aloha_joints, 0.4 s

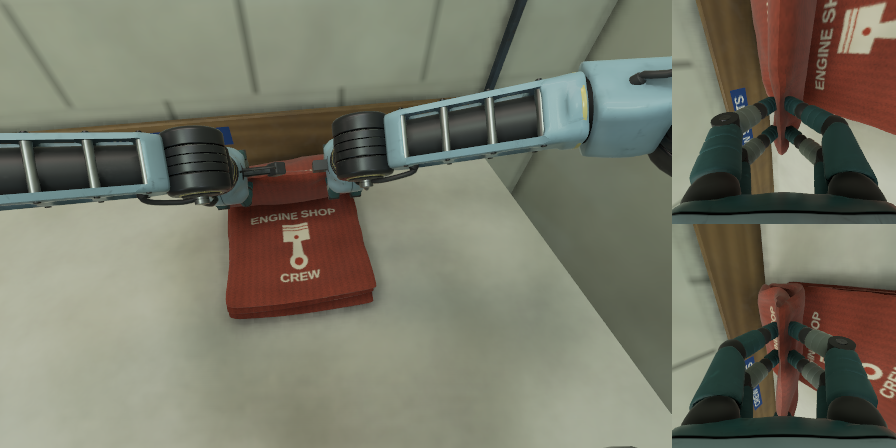R joints 111 30 -116 107 -123 62 90, 585 -87 190, 68 1 -73, -73 0 -68, 2, tips 17 -9 132, 19 9 130, -19 10 130, -19 -9 131. L joints 109 32 -114 108 -124 64 -92, 585 96 190, 68 0 -73, -73 0 -68, 2, tips 20 5 130, 19 -13 131, -19 -12 131, -19 7 130. Torso joints 680. Base. Head -9 49. Camera 132 -11 577, 65 -10 -75, -15 -99 0
[1.897, 0.566, -1.981, 1.879, -2.169, 1.120, -1.607, 0.02, 0.020, 0.005, 0.130, 0.019, -0.013, 0.131, -0.019, -0.012, 0.131, -0.019, 0.007, 0.130, 1.941, 0.527, -2.030, 1.867, -2.140, 1.086, 1.565, 0.02, 0.017, -0.009, 0.132, 0.019, 0.009, 0.130, -0.019, 0.010, 0.130, -0.019, -0.009, 0.131, 0.680, 0.000, 0.000, 0.000, -0.151, 0.851]

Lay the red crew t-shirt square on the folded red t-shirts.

[1.893, 0.573, -1.986, 1.903, -2.168, 1.129, -1.595, 0.00, 0.019, -0.021, 0.111, 0.019, 0.029, 0.100, -0.019, 0.029, 0.100, -0.019, -0.031, 0.099, 1.954, 0.527, -2.052, 1.892, -2.133, 1.080, 1.588, 0.00, 0.019, 0.022, 0.111, 0.019, -0.029, 0.100, -0.019, -0.029, 0.100, -0.019, 0.031, 0.099, 0.679, 0.000, 0.000, 0.000, -0.152, 0.851]
